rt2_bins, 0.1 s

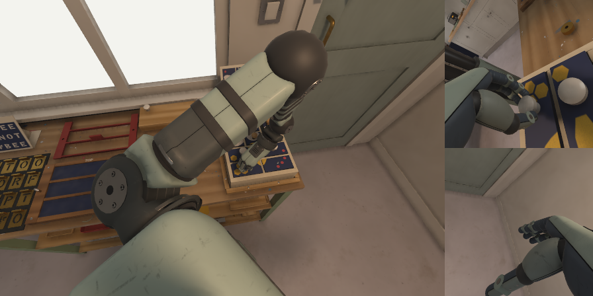R 430 -357 359, 0 0 -100, 100 0 0, 81, tips 13 -10 103, 18 89 104, 3 90 105, -11 90 102. L 375 208 104, 1 -2 -100, 99 -11 1, 21, tips 14 -23 104, 21 -56 105, 5 -57 105, -9 -36 47. Base. Head 47 58. Camera 101 50 713, 36 38 -85, 73 -69 0

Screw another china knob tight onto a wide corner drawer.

0 128 128 128 128 128 128 0 128 128 128 128 128 128 128 128 128 128 128 128 128 128 128 128 128 128 232 128 134 130 129 125 130 128 125 130 128 128 128 128 128 128 128 128
